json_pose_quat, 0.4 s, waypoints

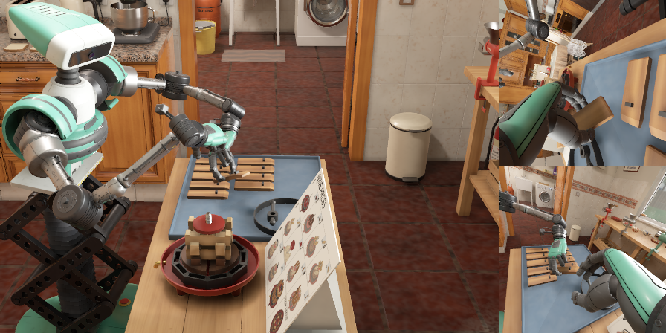R 503 -141 288, -21 42 -88, 53 81 26, 29, tips 15 24 125, 24 68 125, 6 69 125, -10 40 66, -21 39 60. L 516 65 104, 37 -33 -87, 53 84 -9, 39, tips 15 -19 125, 24 -73 126, 7 -73 125, -10 -41 57, -22 -41 52. Base. Camera 900 -1619 1030, -16 87 -46, 98 18 0
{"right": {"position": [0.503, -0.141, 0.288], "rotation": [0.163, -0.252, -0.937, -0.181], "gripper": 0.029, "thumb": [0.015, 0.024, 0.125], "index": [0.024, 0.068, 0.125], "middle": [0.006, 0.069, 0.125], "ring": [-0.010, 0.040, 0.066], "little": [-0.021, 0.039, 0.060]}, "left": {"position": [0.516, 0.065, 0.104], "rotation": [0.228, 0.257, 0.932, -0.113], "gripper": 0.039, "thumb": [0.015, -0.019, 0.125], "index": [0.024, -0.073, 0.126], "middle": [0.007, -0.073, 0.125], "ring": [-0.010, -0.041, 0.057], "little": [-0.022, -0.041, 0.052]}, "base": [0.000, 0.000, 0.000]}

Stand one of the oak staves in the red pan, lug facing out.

{"right": {"position": [0.499, -0.094, 0.285], "rotation": [0.251, -0.086, -0.943, -0.203], "gripper": 0.031, "index": [0.024, 0.069, 0.125], "little": [-0.021, 0.039, 0.059]}, "left": {"position": [0.481, 0.045, 0.138], "rotation": [0.323, 0.441, 0.793, -0.269], "gripper": 0.024, "thumb": [0.016, -0.030, 0.123], "index": [0.023, -0.065, 0.125], "middle": [0.006, -0.068, 0.124], "ring": [-0.010, -0.042, 0.056], "little": [-0.021, -0.041, 0.052]}}
